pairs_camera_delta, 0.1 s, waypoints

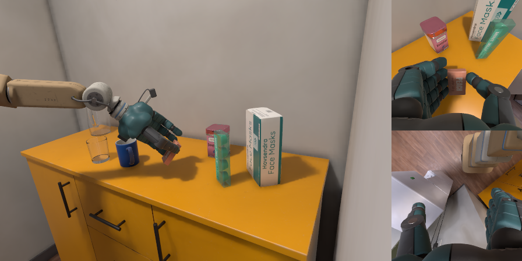R -102 99 -117, 8 95 31, -21 -29 93, 156, tips 0 -96 181, 43 93 184, 14 93 184, -14 93 184, -43 93 184. L -85 45 780, 76 55 36, 26 25 -93, 45, tips 0 37 179, 43 -34 183, 14 -34 183, -14 -34 183, -43 -34 183. Camera 396, -8 -95 -32

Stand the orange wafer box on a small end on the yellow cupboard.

R: position x=+0 y=+0 z=+0 rotation rx=+0.1 ry=+0.0 rz=-0.1 | L: position x=+23 y=-3 z=+5 rotation rx=+4.9 ry=+3.8 rz=-16.3 grip=-15 thumb thumb_x=+0 thumb_y=-5 thumb_z=-1 index index_x=+0 index_y=+3 index_z=-1 middle middle_x=+0 middle_y=+3 middle_z=-1 ring ring_x=+0 ring_y=+3 ring_z=-1 little little_x=+0 little_y=+3 little_z=-1
